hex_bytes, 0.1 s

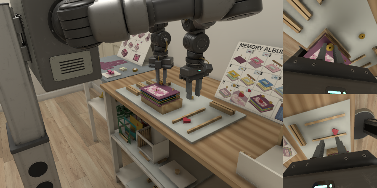R 187 379 807, 0 100 0, -84 0 -54, 36. L 77 401 1030, 0 100 0, 92 0 -40, 22. Base. Camera 512, -2 41 91, 100 5 0

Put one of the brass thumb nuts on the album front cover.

800800800800800800ABC8088088007FF801636B25800800800
